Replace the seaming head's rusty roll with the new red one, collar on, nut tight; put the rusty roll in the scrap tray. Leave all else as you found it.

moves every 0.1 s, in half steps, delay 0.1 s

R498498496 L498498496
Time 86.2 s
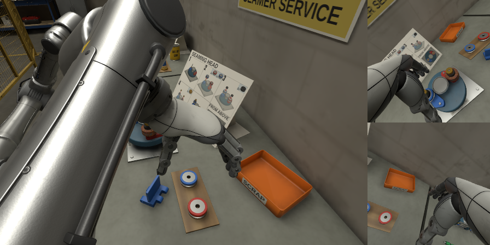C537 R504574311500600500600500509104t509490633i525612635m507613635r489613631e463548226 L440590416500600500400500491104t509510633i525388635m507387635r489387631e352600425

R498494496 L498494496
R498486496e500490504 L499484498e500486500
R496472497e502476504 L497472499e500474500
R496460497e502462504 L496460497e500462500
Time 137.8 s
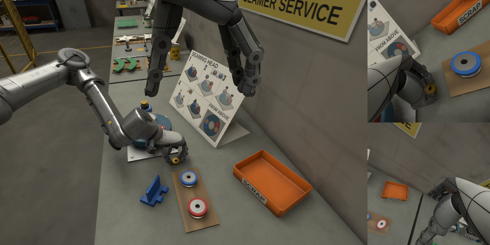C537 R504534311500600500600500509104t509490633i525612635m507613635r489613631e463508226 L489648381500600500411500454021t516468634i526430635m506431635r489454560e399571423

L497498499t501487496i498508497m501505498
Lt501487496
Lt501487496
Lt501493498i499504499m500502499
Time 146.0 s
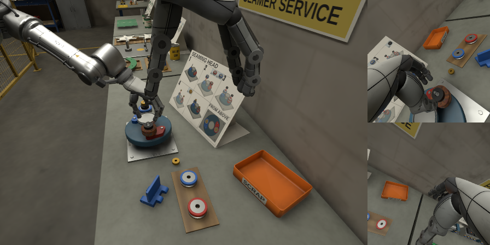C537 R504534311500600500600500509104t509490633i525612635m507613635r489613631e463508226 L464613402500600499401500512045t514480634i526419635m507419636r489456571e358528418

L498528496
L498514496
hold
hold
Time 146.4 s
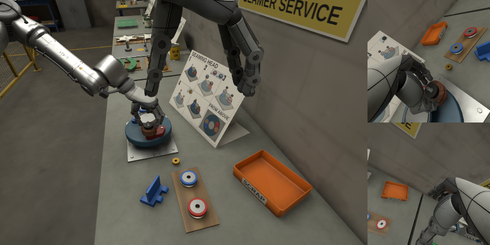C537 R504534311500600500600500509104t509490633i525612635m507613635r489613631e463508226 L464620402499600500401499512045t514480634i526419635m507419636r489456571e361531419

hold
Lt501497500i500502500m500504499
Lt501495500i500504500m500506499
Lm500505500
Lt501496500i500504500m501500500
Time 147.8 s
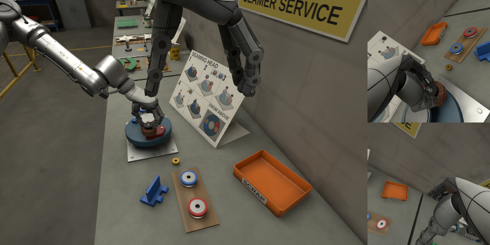C537 R504534311500600500600500509104t509490633i525612635m507613635r489613631e463508226 L464620402500600500401500512031t515473634i525427635m507425634r489456568e360531419

Lt500491499m500502500
Lt501490498i500506499m500503499r500499498
Lt501488497i499507499m500504499r500500498
L499498498t501487497i499508499m500504499r500500498
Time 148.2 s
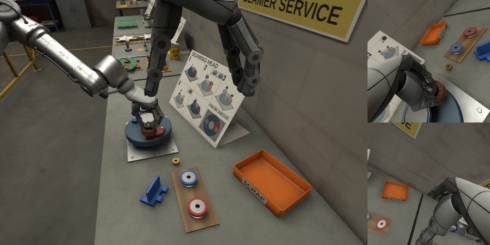C537 R504534311500600500600500509104t509490633i525612635m507613635r489613631e463508226 L464620402499600500401499512029t515472634i526428635m507426634r489455565e360531419

Lt501486497m500504499
Lt501485496i498509498m500505499r500499499
Lt501483496r500499499
Lt501482495i498509497r500499499
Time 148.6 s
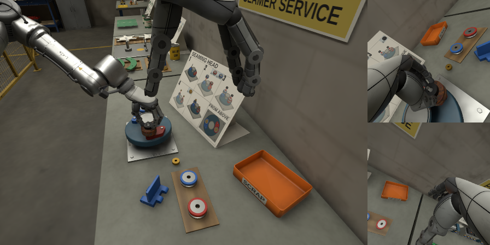C537 R504534311500600500600500509104t509490633i525612635m507613635r489613631e463508226 L464620402500600500401500512029t515472634i526428636m507427634r489455564e360531419

Lt502481495i499510497m500506498r500500499
L499498498t501482495m500505498r500500498
L498486496t502481495m500506498r500499498
L498472496t501485496i498508498m500504499
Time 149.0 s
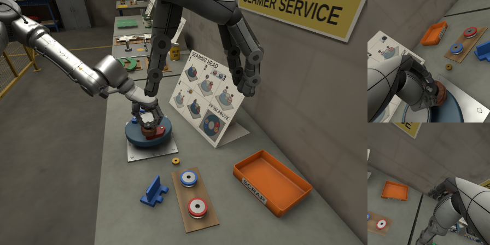C537 R504534311500600500600500509104t509490633i525612635m507613635r489613631e463508226 L464620402500600500401500512028t515472634i526428635m507427634r489454562e360531419

L498460496t501484496
L498452496t501484496i498509498
L497432495500502500500t501485497i499509498r500500499
L501418488t501485497e482494496
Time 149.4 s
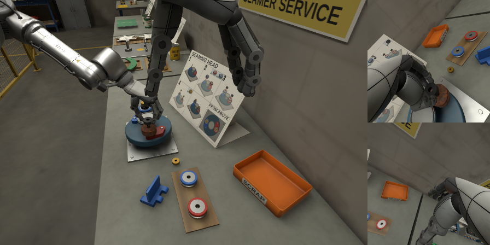C537 R504534311500600500600500509104t509490633i525612635m507613635r489613631e463508226 L464611402500600500401500512028t515472634i526428636m507427635r489453561e357527417

L509442461500502500500t501484496i498510497m499505498
L518484431500502500500t502481495i498511497m499507498
L522530418500502500500t502479493i498512496m500508497
L523560415t502479494
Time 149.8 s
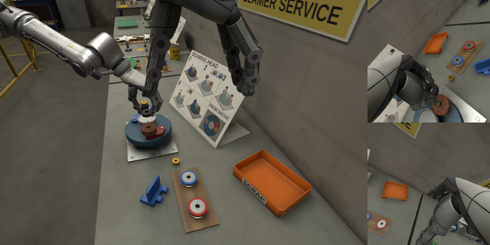C537 R503534311500600500600500509104t509490633i525612635m507613635r489613631e463508226 L466602395500600500401500513028t515472634i526428636m506427635r489453560e358528418

L520576419t502480494
L518580424499502498500t502480494
L514588438t502480494
L508596452500502500500t502480494
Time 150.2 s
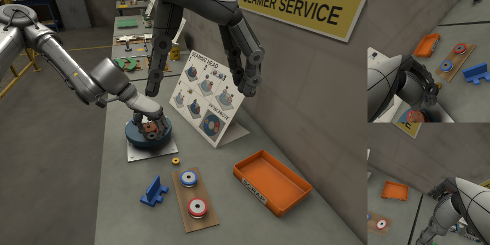C537 R504534311500600500600500509104t509490633i525612635m507613635r489613631e463508226 L472620376500600500401500514028t515471634i526428635m507427635r489453560e375543424

L503598471500502500500t502480494
L500594487499502498500t502480494
L498576496499502498500t502480494
L497556499t501482495i498511497m499506498
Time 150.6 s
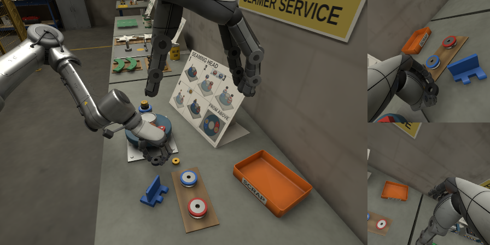C537 R504534311500600500600500509104t509490633i525612635m507613635r489613631e463508226 L473640371500600500401500516028t515471634i526428635m507427635r489453560e383556426

L497536499500502500500t501483495m500505498
L498522496t501486497i498509498m500504499
L499510498t501486497
L499502498t501486497
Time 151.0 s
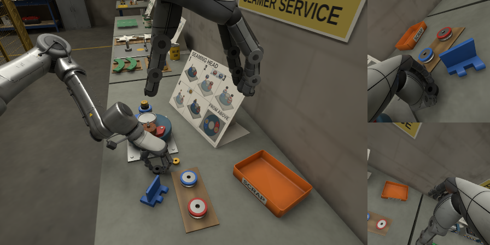C537 R504534311500600500600500509104t509490633i525612635m507613635r489613631e463508226 L473648371499600500401499517028t515471634i526428635m507426635r489453560e384560426

Lt501486496
Lt501486496
Lt501488497i499507498m500504499
Lt500496499i500503499m500501499
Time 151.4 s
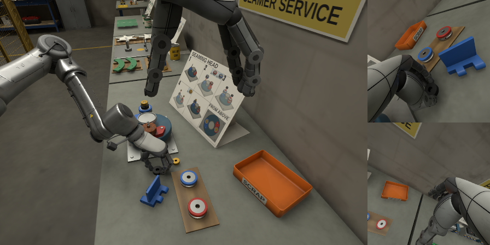C537 R504534311500600500600500509104t509490633i525612635m507613635r489613631e463508226 L473648371500600500401500517028t515472634i526428636m507426635r489453560e384561426

L497498499502498499500t500501500i500499500m500499500
hold
L498498496500500500500t500501500m500499500
Li500499500m500499500
L498496496t500502500i500497500m500497500
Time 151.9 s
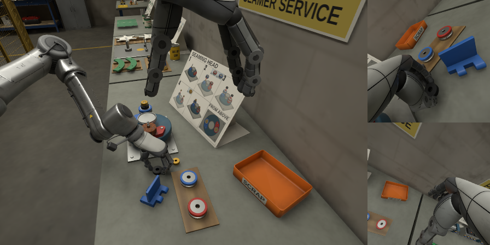C537 R504534311500600500600500509104t509490633i525612635m507613635r489613631e463508226 L473648371500600500401500516032t515474634i526426636m507425635r489453560e384561426

L497476499t499506500i500492500m500494500r500501503
L497452499t499509500i500490500m500491500r500501505
L499430498t498510500i500490500m500489500r500501506
L497418499t498510500i500490500m500489501r500501506
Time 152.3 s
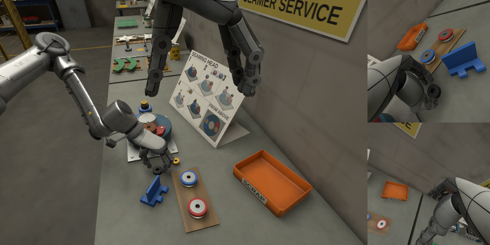C537 R504534311500600500600500509104t509490633i525612635m507613635r489613631e463508226 L473644372500600500401500516044t514479634i526419636m507419635r489454563e383558426

L495410507t499509500i500492500m500491501r500501505
L492406518m500496500r500502504
L488408533r500501503
L484414547
